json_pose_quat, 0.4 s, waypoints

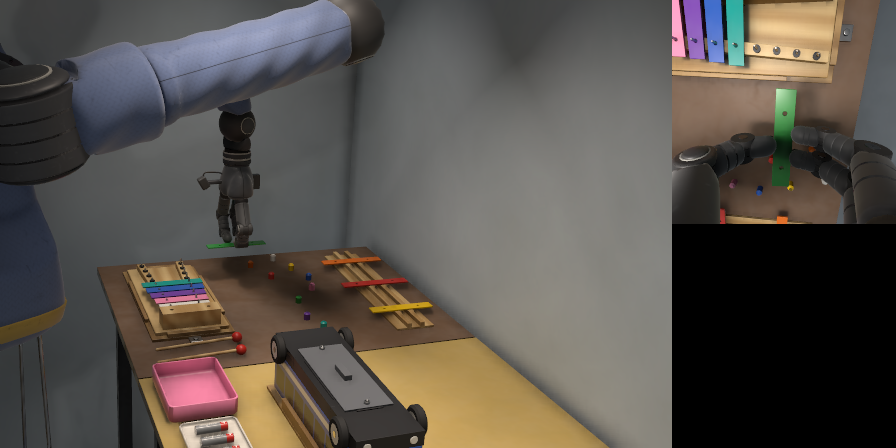R 740 71 79, -1 -4 -100, 48 88 -4, 15, tips 0 -20 159, 15 17 161, -15 17 160. Base. Camera -525 -1239 719, 74 60 -31, 65 -76 6
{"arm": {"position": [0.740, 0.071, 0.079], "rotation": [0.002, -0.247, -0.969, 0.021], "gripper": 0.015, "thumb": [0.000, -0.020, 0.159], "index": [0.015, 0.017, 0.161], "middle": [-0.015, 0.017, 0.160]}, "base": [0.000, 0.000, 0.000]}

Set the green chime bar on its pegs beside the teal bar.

{"arm": {"position": [0.628, 0.108, 0.070], "rotation": [0.010, -0.246, -0.969, 0.032], "gripper": 0.001, "thumb": [0.000, -0.011, 0.154], "index": [0.015, 0.009, 0.157], "middle": [-0.015, 0.010, 0.157]}}
